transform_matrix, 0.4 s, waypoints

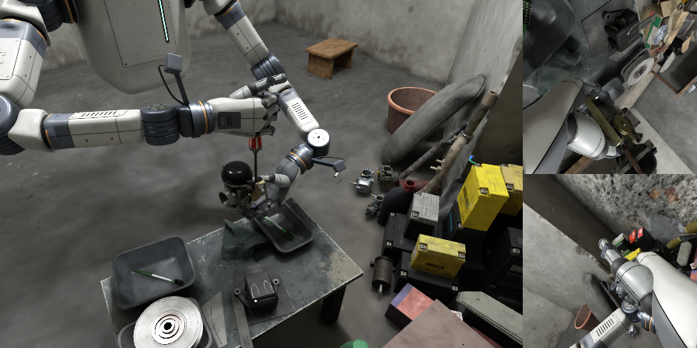R 394 133 611, -47 88 -9, 88 47 -2, 0, tips 66 94 80, 22 45 73, 5 45 74, -11 42 74, -30 52 77. L 433 58 401, -3 -95 31, -18 31 93, 58, tips 12 -16 126, 23 -85 125, 6 -93 126, -16 -90 121, -26 -83 109. Camera 901 -217 916, -64 42 -64, 56 83 -2
right matrix: -0.020 0.885 -0.466 0.394 0.090 0.465 0.881 0.133 0.996 -0.025 -0.088 0.611; gripper: 0.000; thumb: 0.066 0.094 0.080; index: 0.022 0.045 0.073; middle: 0.005 0.045 0.074; ring: -0.011 0.042 0.074; little: -0.030 0.052 0.077
left matrix: 0.983 -0.183 -0.032 0.433 0.027 0.307 -0.951 0.058 0.184 0.934 0.306 0.401; gripper: 0.058; thumb: 0.012 -0.016 0.126; index: 0.023 -0.085 0.125; middle: 0.006 -0.093 0.126; ring: -0.016 -0.090 0.121; little: -0.026 -0.083 0.109

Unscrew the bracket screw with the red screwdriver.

right matrix: 0.009 0.928 -0.372 0.399 0.079 0.370 0.925 0.136 0.997 -0.038 -0.070 0.623; thumb: 0.064 0.096 0.080; index: 0.023 0.046 0.070; middle: 0.005 0.045 0.071; ring: -0.011 0.042 0.071; little: -0.029 0.052 0.076
left matrix: 0.981 -0.193 0.011 0.434 0.069 0.298 -0.952 0.059 0.181 0.935 0.306 0.404; gripper: 0.043; thumb: 0.016 -0.032 0.124; index: 0.021 -0.065 0.123; middle: 0.004 -0.082 0.124; ring: -0.012 -0.085 0.122; little: -0.028 -0.081 0.109
